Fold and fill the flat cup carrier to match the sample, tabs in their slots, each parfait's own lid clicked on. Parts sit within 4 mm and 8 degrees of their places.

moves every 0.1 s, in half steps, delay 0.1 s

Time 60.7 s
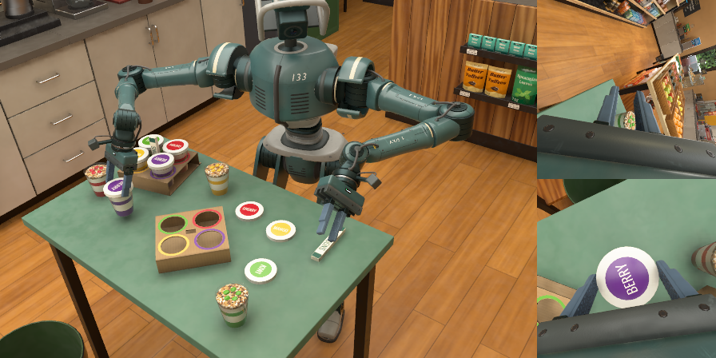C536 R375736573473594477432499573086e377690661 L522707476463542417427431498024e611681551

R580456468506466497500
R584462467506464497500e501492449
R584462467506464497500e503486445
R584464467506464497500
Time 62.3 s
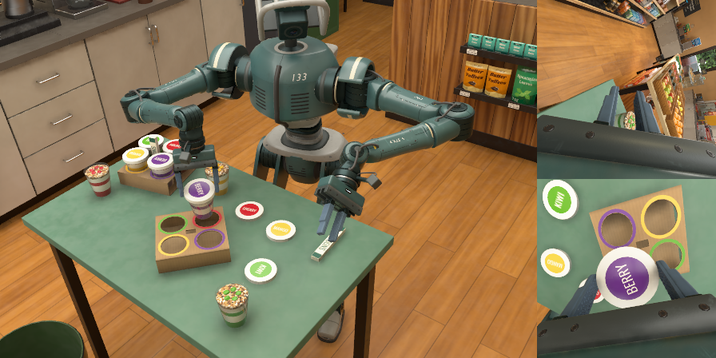C536 R441725547502599483401500485086e391689612 L522707475463542417427431498024e611681551

R506498500500498500500
R500498500
hold
hold
R502498484496500498500
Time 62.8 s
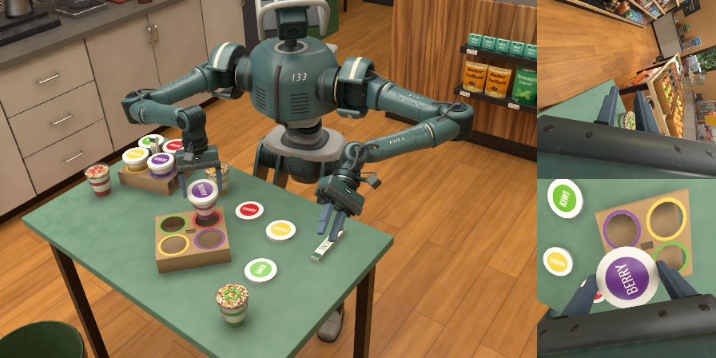C536 R442725546503599483402500483086e392689610 L522707475463542417427431498024e611681551

R505500465490500498500
R510502441484500498500
R514504428480500497500
R511514437483500497500
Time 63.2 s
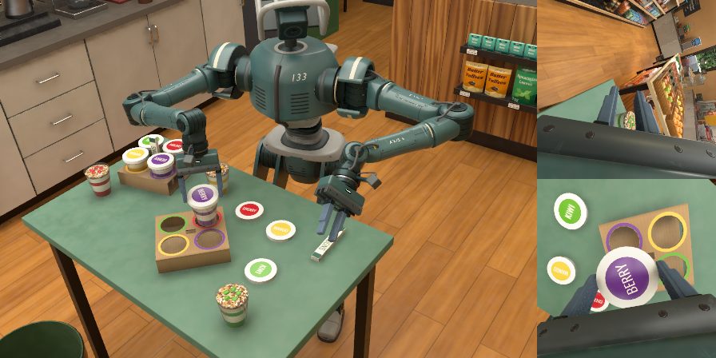C536 R444726539504597477402500483086e394689608 L522707476463542417427431498024e611681551

R508528456487500498500
R505538479
R502542493497500500500
R500542500
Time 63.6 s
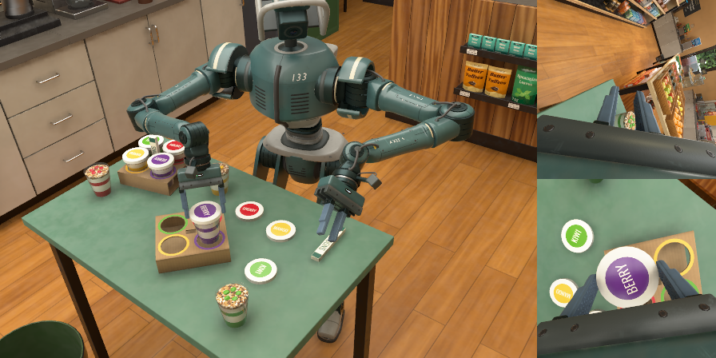C536 R445731529505595468401499483086e397693605 L522707475463542417427431498024e611681551

R499542501
R500534500
R500526500e498508504
R500518500e500500500
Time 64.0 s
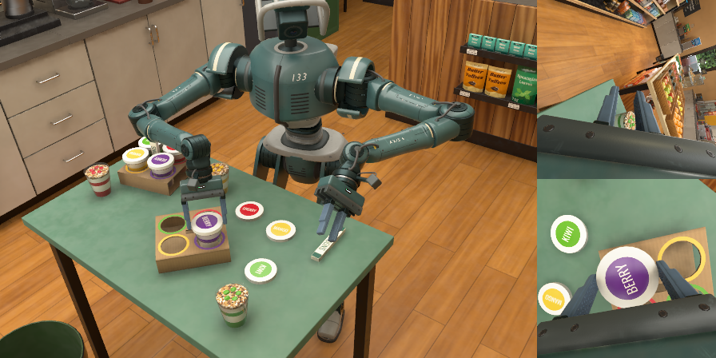C536 R445740529505594468401499483086e397697606 L522707475463542417427431498024e611681551

R499514501
R500506500
hold
hold
